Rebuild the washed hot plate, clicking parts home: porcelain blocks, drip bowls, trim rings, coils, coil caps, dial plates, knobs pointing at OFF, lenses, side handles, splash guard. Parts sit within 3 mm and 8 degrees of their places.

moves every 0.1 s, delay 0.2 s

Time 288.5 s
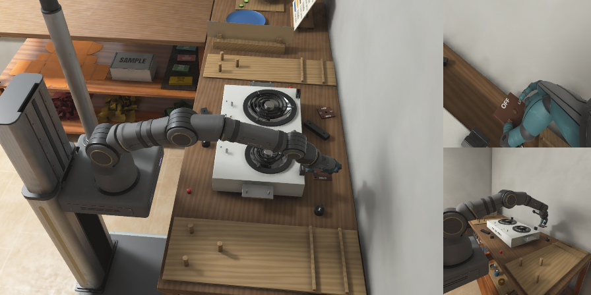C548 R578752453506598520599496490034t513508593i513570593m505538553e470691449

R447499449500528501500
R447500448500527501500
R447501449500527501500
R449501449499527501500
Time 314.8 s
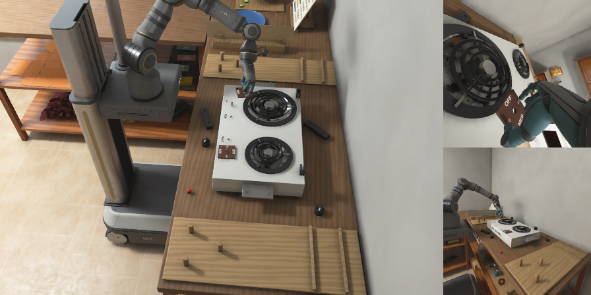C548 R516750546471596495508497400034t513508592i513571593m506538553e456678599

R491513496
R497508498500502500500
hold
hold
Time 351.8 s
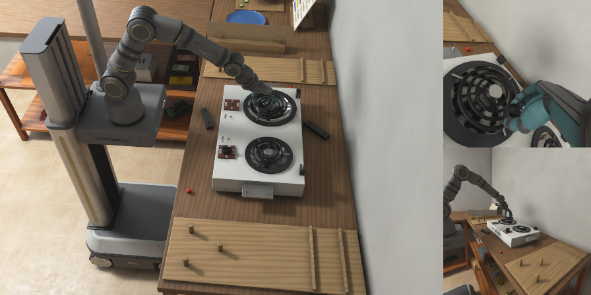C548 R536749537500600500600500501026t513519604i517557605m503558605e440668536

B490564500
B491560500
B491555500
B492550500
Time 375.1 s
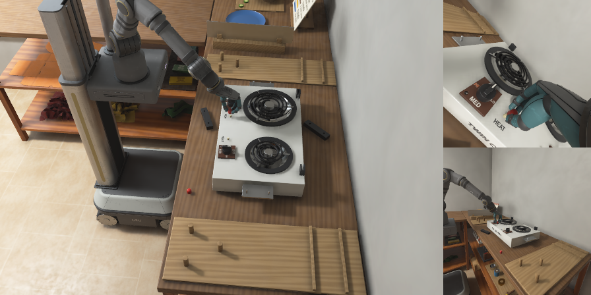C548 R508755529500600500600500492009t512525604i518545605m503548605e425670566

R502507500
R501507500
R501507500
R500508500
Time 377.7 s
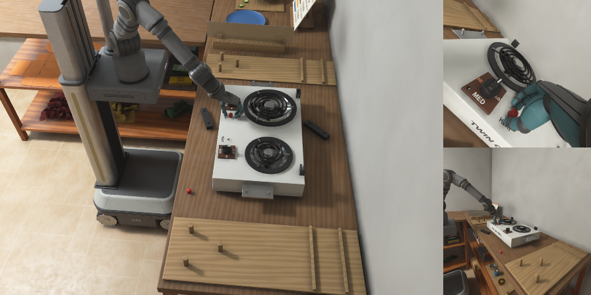C548 R508761529500600500600500492026t512520605i518558605m503558605e427671564

R498486499
R497486498
R497490498
hold
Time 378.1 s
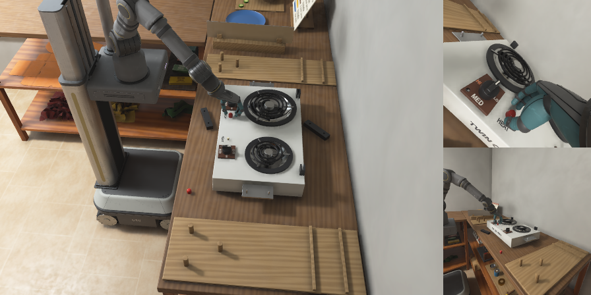C548 R508758529500600500600500492025t512520605i518558605m503558605e426671565

hold
hold
hold
Rt500506500i500495500m500495500
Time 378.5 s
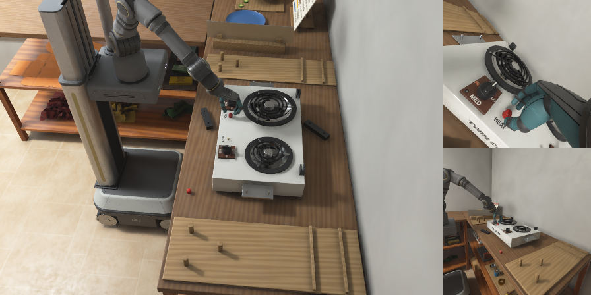C548 R507756528500600500600500492025t512520605i518558605m503558605e425670566

hold
R500500500m500495500
Rt500505500i500495500m500494500
Rt500505500i500495500m500494500
Rt500505500i500495500m500494500
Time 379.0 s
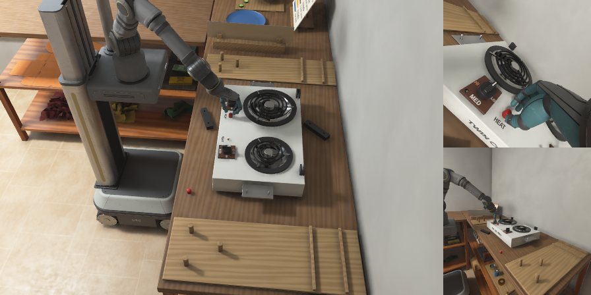C548 R507756528500600500600500492015t513526605i518553605m503553605e425670566

Rt500505500i500495500m500494500
Rt500505500i500495500m500494500
Rt500505500i500494500m500495500
Rt500503499i499496499m500498499
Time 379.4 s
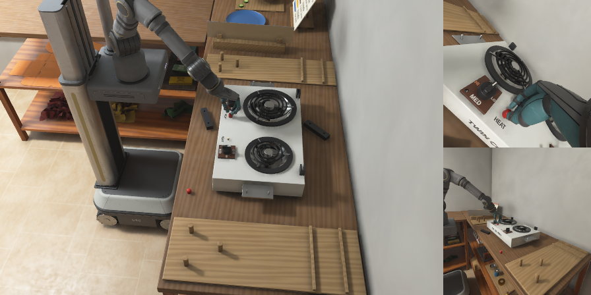C548 R507756528500600500600500492005t513531605i518548605m503547606e425670566

R500501500t501511496i499493497m501496498
R500503500t502519491i498487494m501493496
R500505500t503522489i499486493m501492496
R501507500t502513495i500491496m500496498
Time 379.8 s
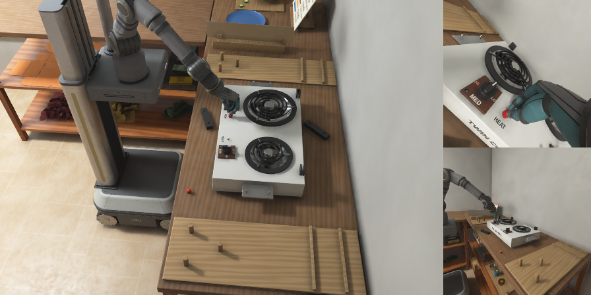C548 R507756528500600500600500492000t512536604i518543605m503542605e425670566

R501508500t502504499i503496499m500499500
R500509500t501501500i502499500m499500501
R500511500t501501499
R500513501
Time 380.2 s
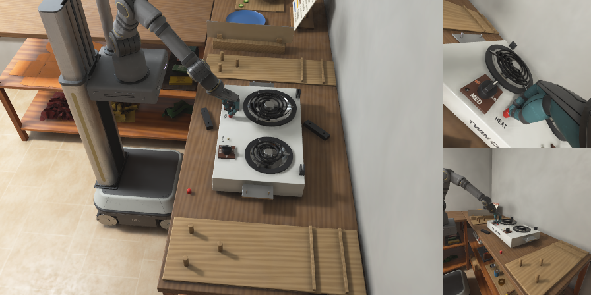C548 R507757528500600499600500492000t512536604i517542605m504541605e425670565

R500515501i501500500
R499517501
R499520501t501503499i501502501
R501501500500500500500m501500499
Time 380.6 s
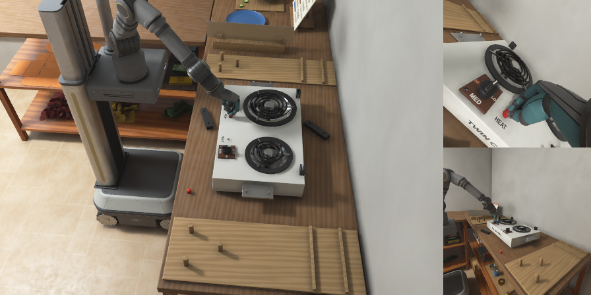C548 R508757528501600499600499492000t512534604i517541604m503541605e426670565

hold
hold
R501501500
hold
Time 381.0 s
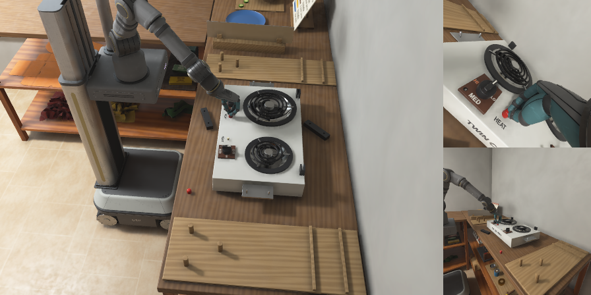C548 R508757528501600499600498491000t512534604i518540604m504541605e425670565

Rt500503499
R501497500
R501489500i500501500
R501484500
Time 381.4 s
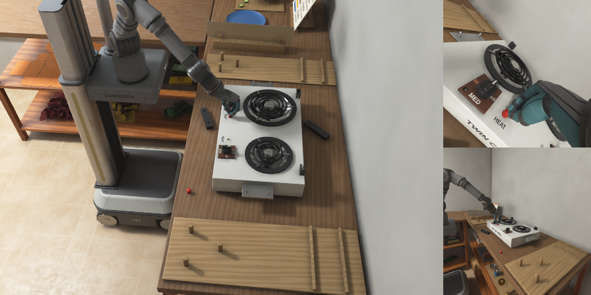C548 R508757528501600499600499491000t512534604i518542605m504541605e425670565

R501486500
Ri500499500
Rt500502499
Rt500503499
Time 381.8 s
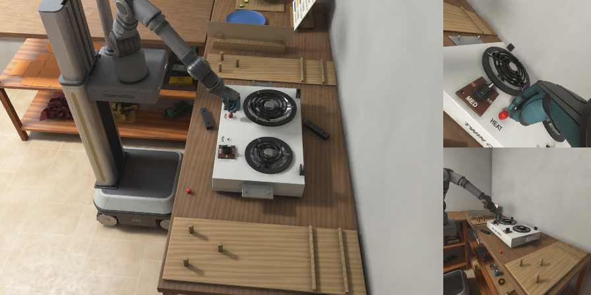C548 R508753528501600499600499491000t512535603i518544605m504541605e425669567

hold
R500500500i499498499
R500496499t499501500i499500499m500501500
R499488498t499493501i500507501m499508501
R495483488500501501500t499485501i501515501m500513501
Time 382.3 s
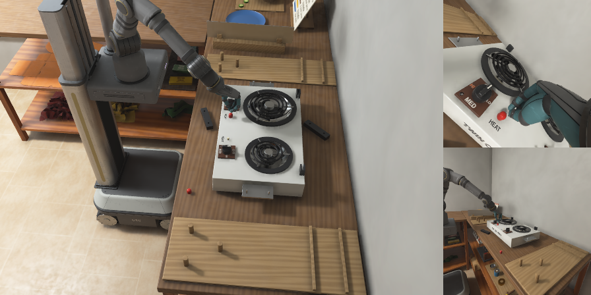C548 R508753528501600499600499491000t512535603i518543605m504541605e425669567

R487486472500503501500t500482501i500517501m500517501
R478493454501506500500i500513499m500514500
R471501440501507500500
R467506432500508500500
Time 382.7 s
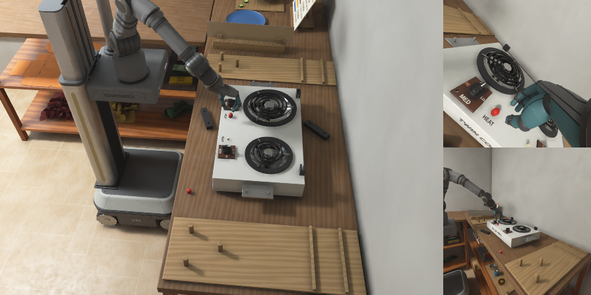C548 R505749521501600499599499489027t511519605i518559606m504558606e423669566

R465510429500508501500t501499500i499500500
R464511428500509501500t501500500
R464512427500509501500
R464512427500509500500
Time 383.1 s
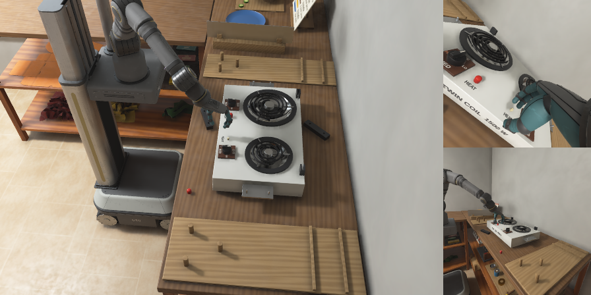C548 R496750503500600500598500482033t512517605i518562605m503561605e422672560

R464512426500509500500
R464515427500509500500
R464519429500510500500
R467526435500510501500
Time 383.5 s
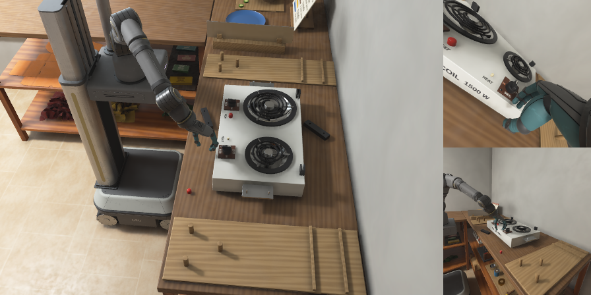C548 R483755477500600500596500471032t512517605i517561605m503562605e421683547

R473533446
R480535461
R489532476
R494524488
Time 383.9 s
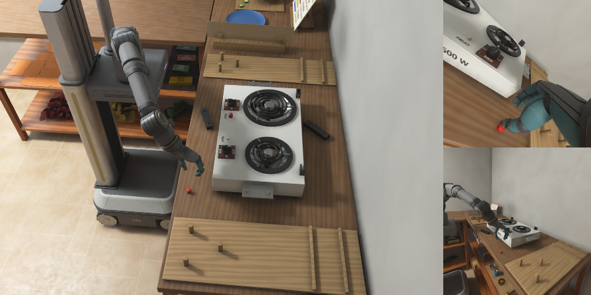C548 R474764459499600501593501463032t512517605i517561605m503562605e421699536

R498515495
hold
hold
hold
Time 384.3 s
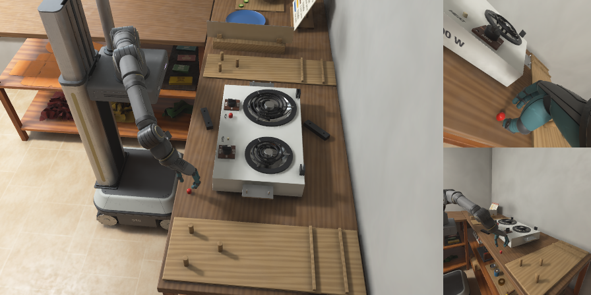C548 R472770456499600501593501463032t512517605i517561605m503562605e421705534

hold
R501507500499500499500
R501514500
R501520500
R501520500
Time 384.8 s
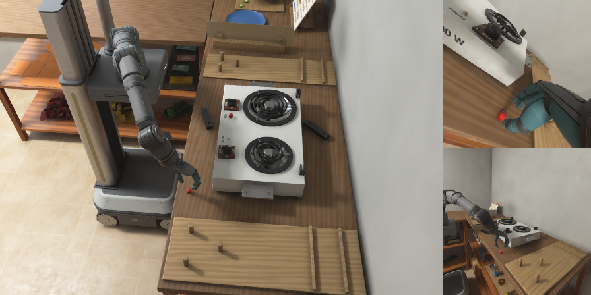C548 R472771456500600500593500463032t512517605i517561605m503562605e421705534

R501520501
R501517500
R500513501
hold
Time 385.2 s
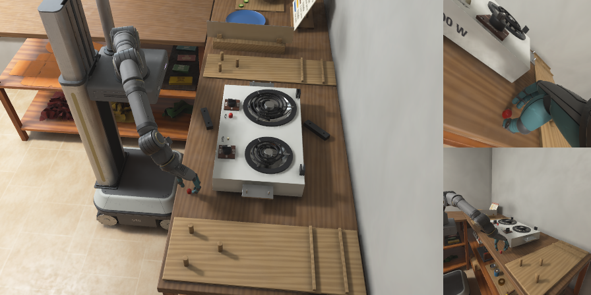C548 R473777456500600500593500463032t512517605i517561605m503562605e421708533

hold
hold
hold
Rt500503500i501498500m500497500
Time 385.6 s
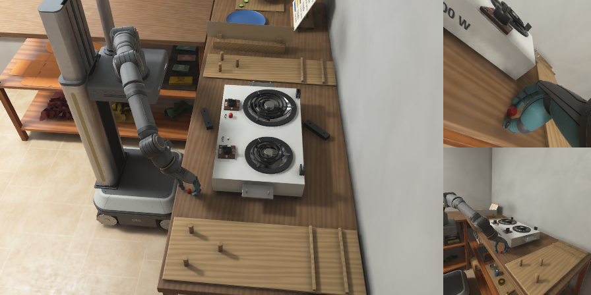C548 R473780456500600500593500463032t512517605i517561605m503562605e421709533

Rt500505500i501495500m500495500
Rt500505500m500495500
Rt500505500i500495500m500495500
Rt500505500i500495500m500495500
Rt500504500i500495500m500495500
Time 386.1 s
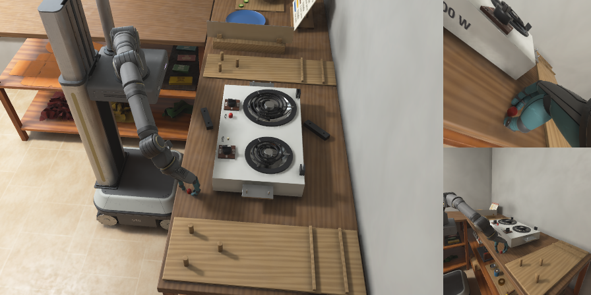C548 R472780456500600500593500463024t513521605i518557605m503558605e421709533

Rt500504500i500495500m500495500
Rt500505500i500495500m500495500
Rt500505500i500495500m500495500
Rt500500499i500498500
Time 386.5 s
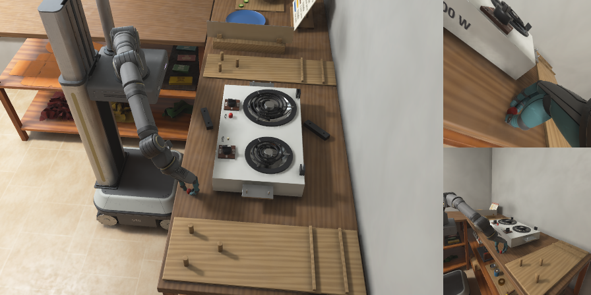C548 R472780456500600500593500463013t513526605i518551605m503551605e421709533

Rt500505499i499497499m500499499
Rt501509497i499495498m500498498
R501499500t501513496i499494497m500498498
R501495500m500497498
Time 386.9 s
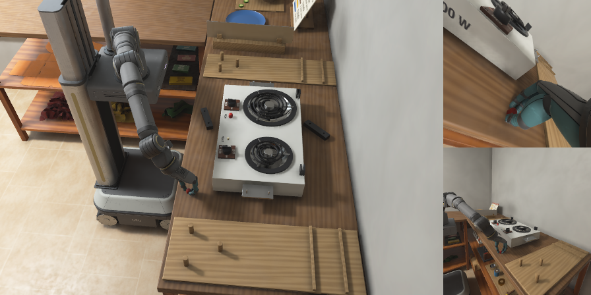C548 R472780456500600500593500463011t513526605i518549606m503549606e421709533

R501488500i500493498m500496499
R501475501t500509497i500494498
R502462503t500507499i500495499
R506446508t500507498
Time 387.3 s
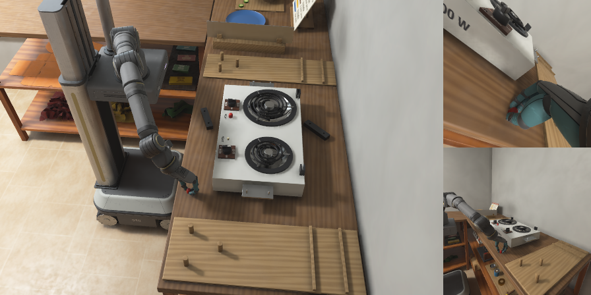C548 R473778456500600500593500463009t513529604i518549605m503550605e421708533

R511433516500499500500m501496498
R522431530500496500500
R531437544500492500500
R541454557500488500500t500509497i499494498
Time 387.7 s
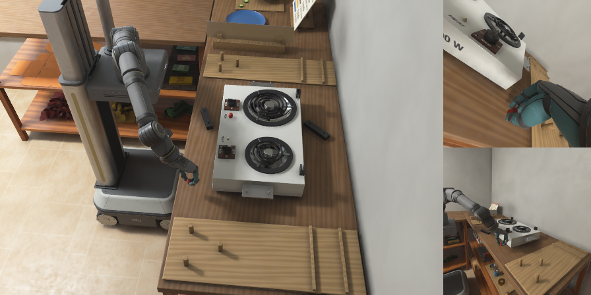C548 R474765457500600499593500463009t513528604i518549605m503549606e421700536

R548470566501485500500t500510497
R552485571501484500500t501511497i499493498m500495498
R553496572501484500500
R549508567500486500500
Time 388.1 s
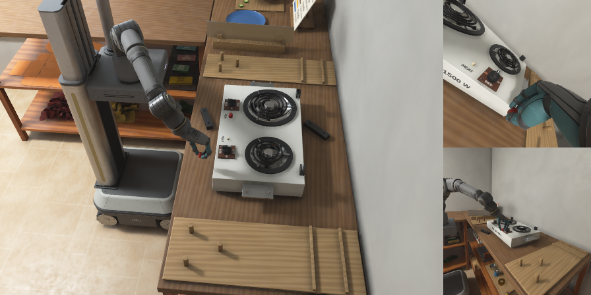C548 R487748475501600499597499475009t513528604i518549605m503550605e424684547

R543517559500488500500
R530523542
R519524526
R509518512t500507498i500495498m501496498
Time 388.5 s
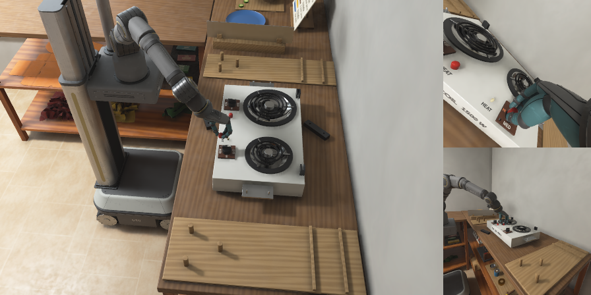C548 R502750495501600500599499490008t513528604i518549606m503549605e427680552

R504511505
hold
hold
hold
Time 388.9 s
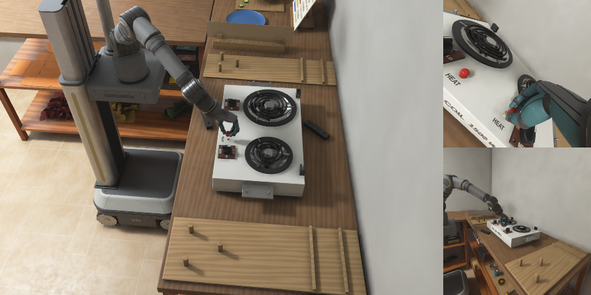C548 R505755500501600500600499492009t513528605i518548605m503549605e428681552

hold
R500501500
R500503500500499501500
R500505500
R500507500
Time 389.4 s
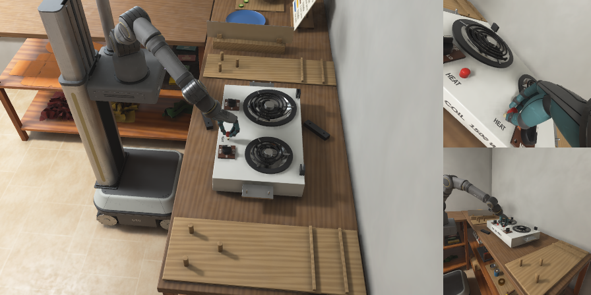C548 R505756500501600500600499492009t513528605i518548605m504549605e429681552

R500507500
R500507500
R500506500
R500506500
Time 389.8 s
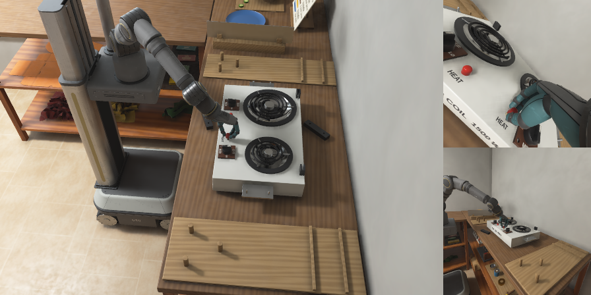C548 R505758500500600500600500493009t513528605i518548605m504549605e429682551

R501506500
R500505500
R500504500
hold
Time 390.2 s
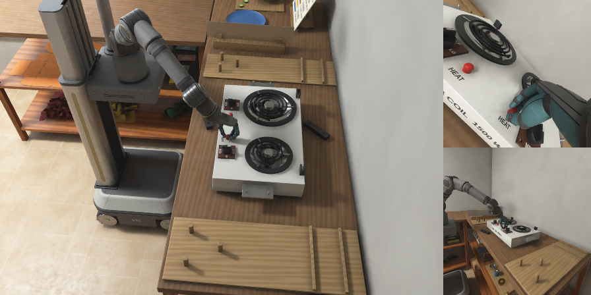C548 R505760500500600500600500493009t513528605i518548605m504549605e429682551

hold
hold
Ri499496499m500497499
Rt500503499i500498499m500499499
Rt500499500i500501500m500501500
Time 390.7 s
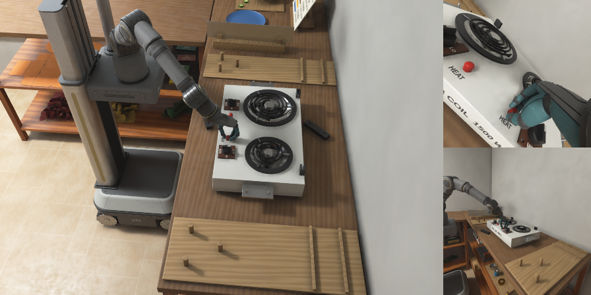C548 R505760500500600500600500493009t513528605i518548605m504550605e429683551

Rm500501500
Rt500498500i500502500m500502500
Rt500497500i500502500m500502500
Rt500495500i500505500m500505500
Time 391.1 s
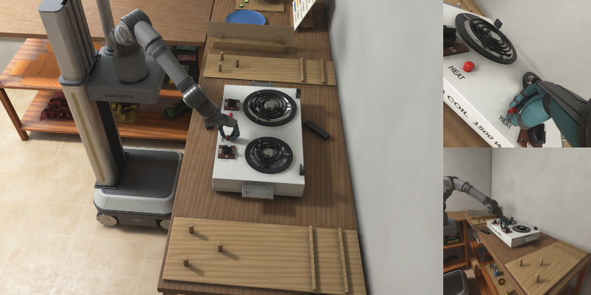C548 R505760500500600500600500493011t513527605i519550606m503551605e429683551

Rt500495500i500508500m500506500
Ri499506500
hold
hold
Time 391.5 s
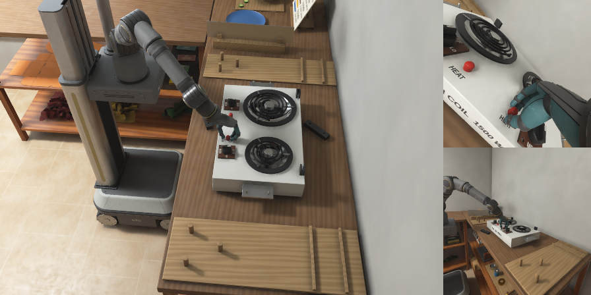C548 R505760500500600500600500492022t512522605i519556605m503556605e429683551

hold
R501499500
R500492500
R499484499
R499483499
R499487499
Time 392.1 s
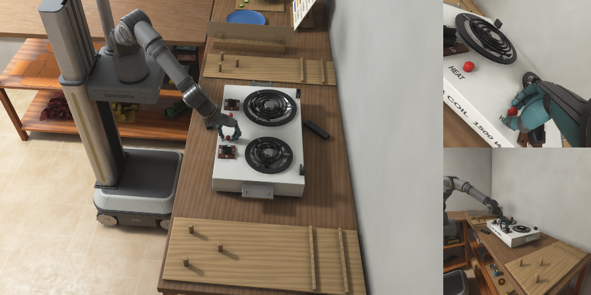C548 R505760500500600500600500493025t512521605i518558606m503558605e429682551

hold
hold
hold
hold
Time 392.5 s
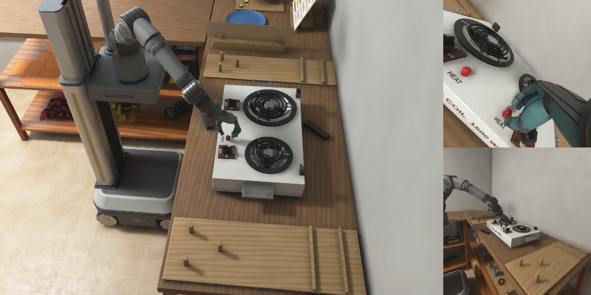C548 R505756499500600500600500493025t512521605i518558606m503558605e429681552

Rt500506500i500495500m500495500
Ri500494500
Rt500506500i500494500m500495500
Rt500505500i500494500m500495500
Rt500505500i500494500m500495500
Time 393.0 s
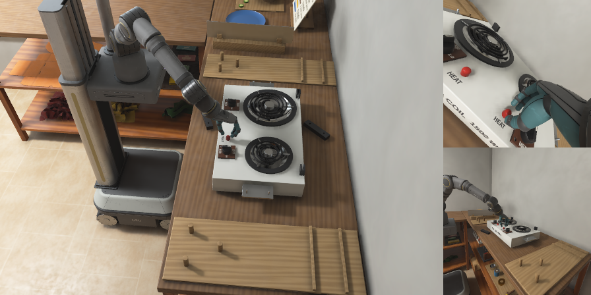C548 R505756499500600500600500493016t513525605i518554606m503554605e429681552

Rt500505500i500494500m500495500
Rt500505500i500493500m500494500
Rt500505500i500494500m500494500
Rt500505500i500495499m500494500
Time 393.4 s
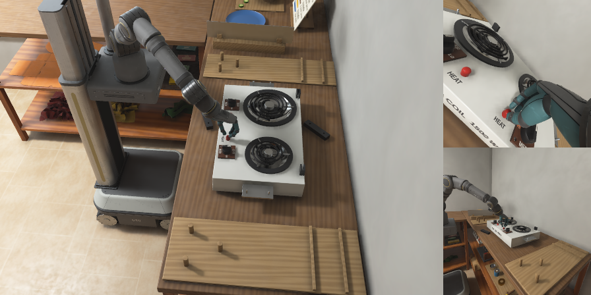C548 R505756499500600500600500493006t513530605i518548606m503549606e429681552

Rt500503499i500495498m500498499
R501501501t501511496i499491497m500496498
R501503501t502517493i499488495m500495497
R500505501t501508497i499494498m500498499
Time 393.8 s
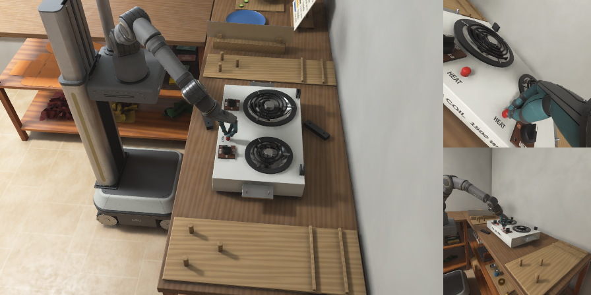C548 R505756499500600500600500493000t513534605i518543606m503543606e429681552

R500507500t501503499i499497499m501500500
R500508500i498499500m500500501
R500508500i499497499m500499500
R500510500t501504499
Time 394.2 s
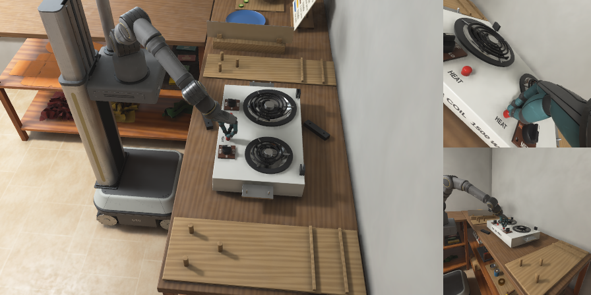C548 R505757500500600500600500492000t512536604i518542606m504542604e429681551

R500511499
R500514499t501507498i499496498
R499516499t502516494i499490496m500497499
R499518499t504525488i498484492m501495497
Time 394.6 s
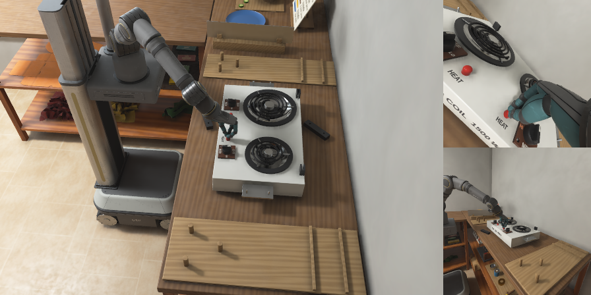C548 R505757500501600499600499493000t512535604i518541605m503540604e429682551

R502501499500500500500t504527486i498483491m501494496
Rt504522489i497484492m501496498
Rt503516493i498487494m500498499
Rt503511496i499490496m499500500
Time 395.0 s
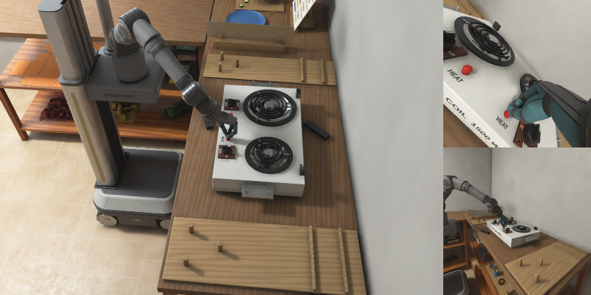C548 R505758500501600499600499493000t511537604i518542605m504539603e429682551

Rt502506498i500494498m499501501
Rt502507497i500495498
R501501499t501505499i498498499
R501495499t501506498i499497499
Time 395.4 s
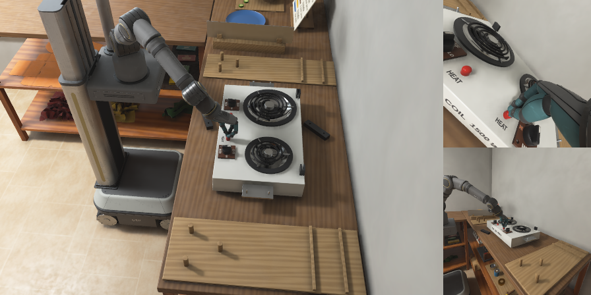C548 R506757500501600499600499493000t512536604i518541605m504540604e429682551

R501487499t502510497i499494498m500499500
R501484499t502506498i500497499m500501500
R500488500t502506498m500499500
Rt502506498
Rt502508497i499495498
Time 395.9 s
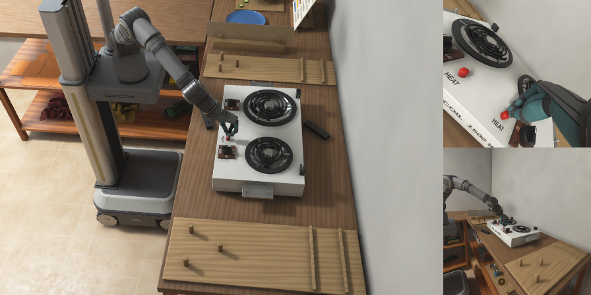C548 R506755499501600499600499492000t512536604i518541605m503541605e428681552

Rm500499499
hold
hold
Rt501503499i500499500m500501500
Rt501502499
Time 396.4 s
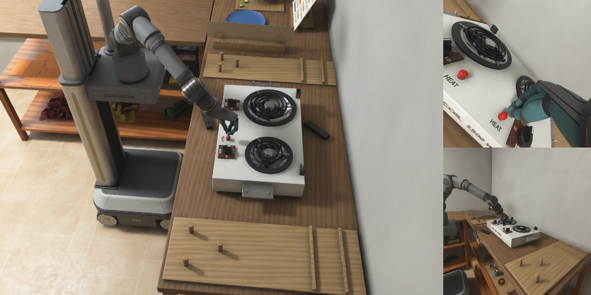C548 R506753499501600499600499493000t511536604i518541605m503541604e428680552

hold
Rm500499500
Rt501503499
R500496501t501502499i500500499m500501500
R499487504t500493500i501509501m500509501
R494482513500498500500t500481501i502520502m500516501
R485484531500493500500t501477500i502525501m500523501
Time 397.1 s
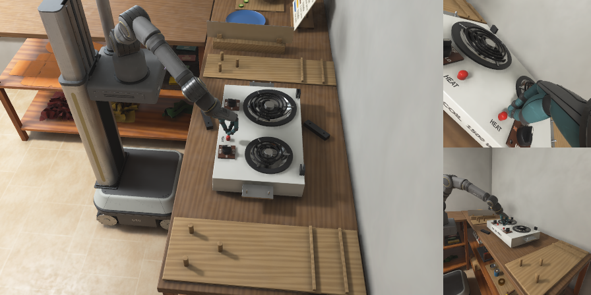C548 R506752500501600499600499492000t511535604i518542605m503543605e428680553

R476491550500488500500i500522500
R469499565500484501500i499514498
R465506574500482501500i499505498
R463513578500479501500
